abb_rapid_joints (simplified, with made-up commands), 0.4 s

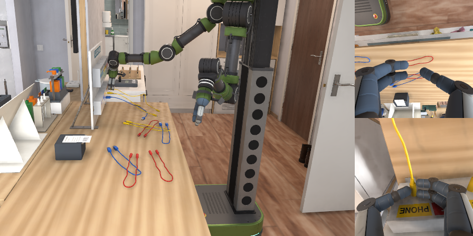R joints 9 43 44 -40 -77 -90, 725 -389 906, 12 0 -99, 1 100 0, 8, tips 0 -13 126, 12 12 131, -12 11 131. L joints 59 1 125 -6 -85 -157, 313 579 1004, 17 -3 -98, 17 99 0, 21, tips 0 19 129, 12 -18 130, -12 -18 130. Torso joints 687. Base. Camera 546 1783 1429, -12 -94 -31, -99 11 5
T_ROB_R: MoveAbsJ [8.9,43.3,44.0,-39.8,-77.2,-90.4], v10, fine, tool0;
T_ROB_R: g_MoveTo 8.0;
T_ROB_R: Set_thumb [0.0,-13.4,126.1];
T_ROB_R: Set_index [11.5,12.0,131.0];
T_ROB_R: Set_middle [-11.5,11.4,130.8];
T_ROB_L: MoveAbsJ [58.6,1.2,124.6,-6.4,-85.2,-156.6], v10, fine, tool0;
T_ROB_L: g_MoveTo 20.6;
T_ROB_L: Set_thumb [0.0,19.5,129.1];
T_ROB_L: Set_index [11.5,-18.1,130.2];
T_ROB_L: Set_middle [-11.5,-18.3,130.4];
Set_torso [687.0];
Set_base [0.0,0.0,0.0];

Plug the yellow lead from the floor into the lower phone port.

T_ROB_R: MoveAbsJ [8.9,43.6,43.4,-39.8,-77.0,-90.2], v10, fine, tool0;
T_ROB_R: g_MoveTo 23.8;
T_ROB_R: Set_thumb [0.0,-19.6,129.6];
T_ROB_R: Set_index [11.5,19.0,131.0];
T_ROB_R: Set_middle [-11.5,23.1,130.6];
T_ROB_L: g_MoveTo 20.8;
T_ROB_L: Set_thumb [0.0,19.7,129.2];
T_ROB_L: Set_index [11.5,-18.1,130.3];
T_ROB_L: Set_middle [-11.5,-18.2,130.3];
Set_base [-0.1,-0.1,0.0];
